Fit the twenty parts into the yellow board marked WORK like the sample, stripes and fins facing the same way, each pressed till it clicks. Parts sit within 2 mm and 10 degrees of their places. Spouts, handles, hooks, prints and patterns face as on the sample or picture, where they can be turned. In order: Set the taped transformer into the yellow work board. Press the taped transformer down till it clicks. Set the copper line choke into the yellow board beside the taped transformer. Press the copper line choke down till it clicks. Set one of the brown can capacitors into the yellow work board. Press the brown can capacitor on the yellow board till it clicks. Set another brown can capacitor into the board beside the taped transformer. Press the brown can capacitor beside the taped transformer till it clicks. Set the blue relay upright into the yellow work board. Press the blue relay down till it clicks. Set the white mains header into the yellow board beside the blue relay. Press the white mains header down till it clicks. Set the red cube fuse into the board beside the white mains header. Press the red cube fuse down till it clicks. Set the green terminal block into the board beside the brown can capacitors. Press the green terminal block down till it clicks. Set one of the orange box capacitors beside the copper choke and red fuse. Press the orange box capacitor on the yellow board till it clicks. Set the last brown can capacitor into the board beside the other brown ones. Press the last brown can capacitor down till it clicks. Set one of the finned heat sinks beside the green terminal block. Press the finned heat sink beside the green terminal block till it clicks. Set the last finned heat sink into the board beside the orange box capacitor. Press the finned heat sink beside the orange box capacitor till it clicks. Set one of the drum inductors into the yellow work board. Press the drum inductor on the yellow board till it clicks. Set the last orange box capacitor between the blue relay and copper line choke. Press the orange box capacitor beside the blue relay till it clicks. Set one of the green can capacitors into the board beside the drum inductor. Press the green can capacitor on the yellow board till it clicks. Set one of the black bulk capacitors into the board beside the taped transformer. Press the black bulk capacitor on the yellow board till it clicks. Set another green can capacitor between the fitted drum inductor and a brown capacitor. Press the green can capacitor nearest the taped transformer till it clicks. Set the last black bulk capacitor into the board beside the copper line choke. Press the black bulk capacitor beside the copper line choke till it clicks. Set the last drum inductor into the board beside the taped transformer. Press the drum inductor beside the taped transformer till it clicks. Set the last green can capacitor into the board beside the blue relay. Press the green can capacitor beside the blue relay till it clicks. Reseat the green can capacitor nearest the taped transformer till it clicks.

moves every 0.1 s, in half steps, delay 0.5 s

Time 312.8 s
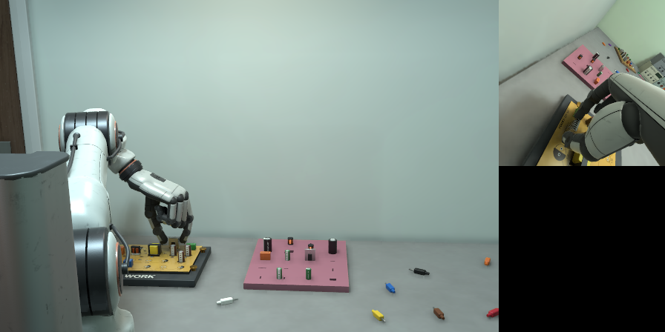C513 R449635616506600493600493493013t533540677i529593678m508557591r486553583l470554577e426552517

R503470497503500500500
R507474496504500502500
R518480493507500502500
R528490492507500502500
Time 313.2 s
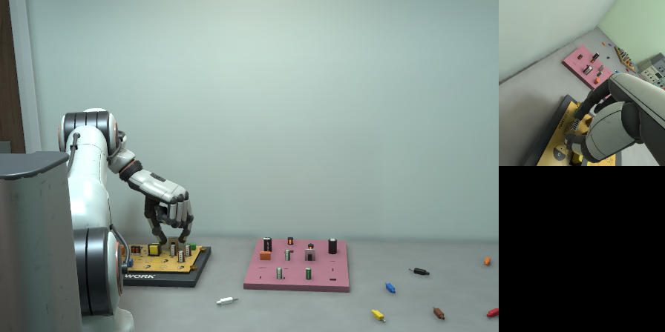C513 R449635616506600493600493493013t530540677i529592678m508557591r486553583l470554577e426551517

R532498491507500502500
R530500493507500502500
R519502495
R507506496
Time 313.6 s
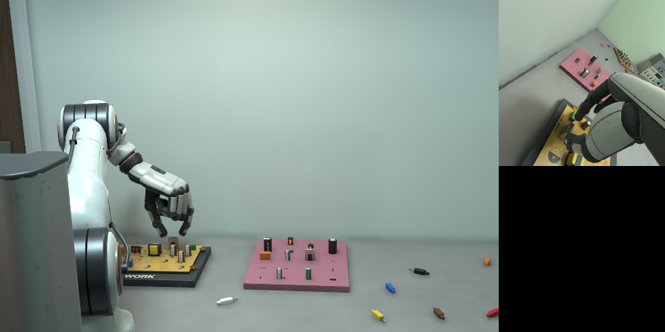C513 R450629616506600497600494493013t530540677i529592678m508557591r486553583l470554577e428546515

R500512497
R500514497
R499520496
R499526496t500498501
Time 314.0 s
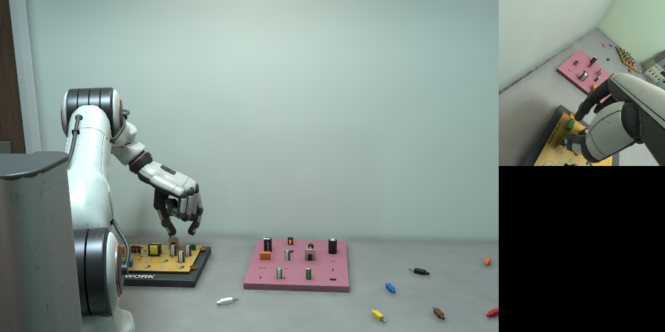C513 R456630615504600501600496493013t530540677i529592678m508557591r486553583l470554577e431540512

R499534493t500496502
R501540492t501493503
R501540492t501488503
Rt500484503
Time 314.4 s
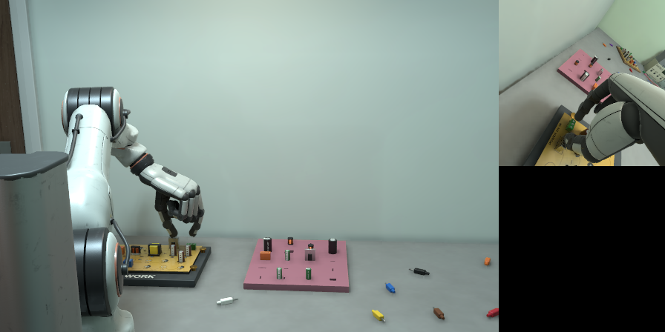C513 R456631615504600502600496493011t529542676i529592678m508557591r486553583l470554577e430540512

Rt500480503
Rt500477503
R499538493t500476503
R496528493t500476503
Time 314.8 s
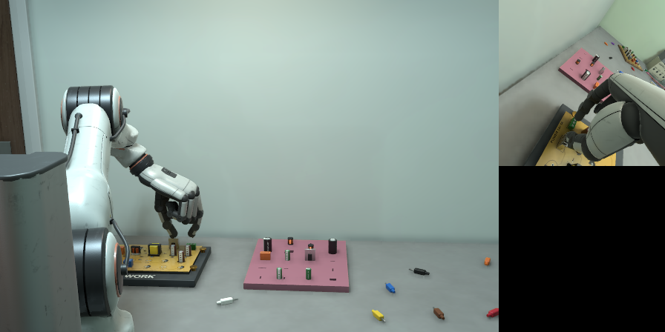C513 R455631616503600503600498493009t529544676i529592678m508557591r486553583l470554577e431540512

R498514491
R511498488496500495500t500479502
R530482486t501483501
R557474481502502496500t502499499
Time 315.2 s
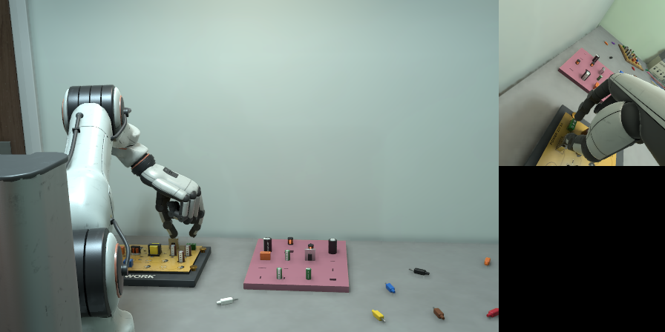C513 R456631616502600503600498493013t528541677i529592678m508557591r486553583l470554577e431540512

R583470477t501515498
R597480473504502499500t500517498
R602488475506502500500t499513499
R600494473506502500500
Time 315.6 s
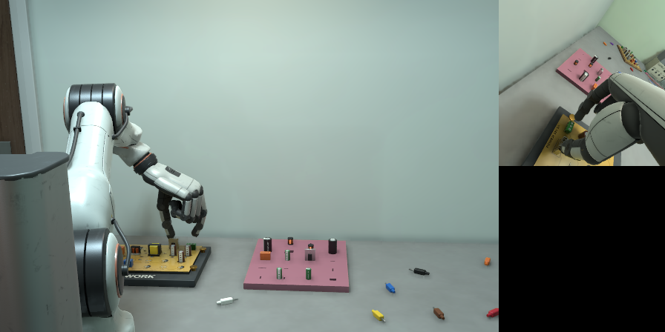C513 R459630614503600501600497493032t529521679i529592678m508557591r486553583l470554577e432538511

R603496474504502499500t500503500
R600496473504504499500
R599496475506504498500
R599498475506502498500
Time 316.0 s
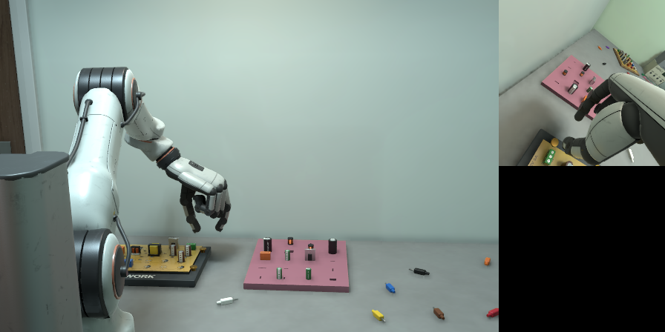C513 R479626609504600505600497492016t530537677i529592678m508557591r486553583l470554577e441530506

R599500475506502498500
R596502474504504499500
R589506475504504499500
R579510479504502499500
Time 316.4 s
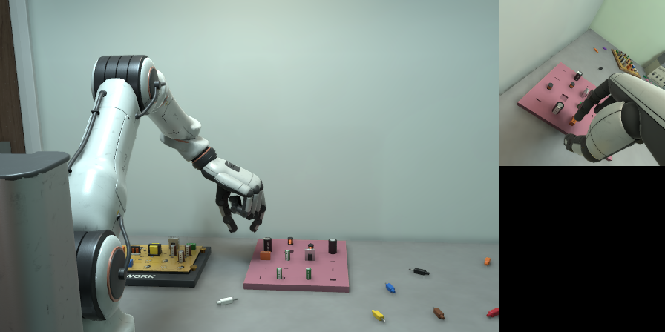C513 R501625604504600508599497489014t530540677i529592678m508557591r486553583l470554577e450526502

R566514482504502499500
R551518486503502497500
R538520489
R520518493
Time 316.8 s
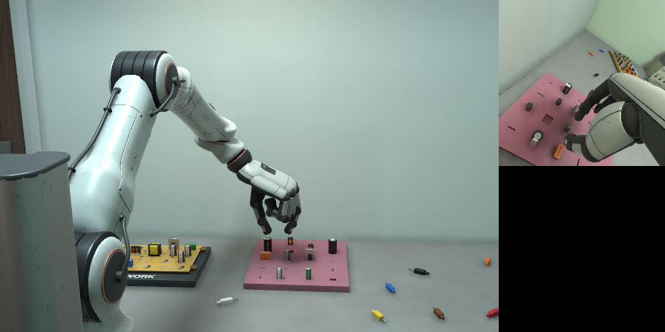C513 R522626599504599511599497487014t530540677i529592678m508557591r486553583l470554577e458525499

R507516496502500499500
R500510497
R500502497
hold
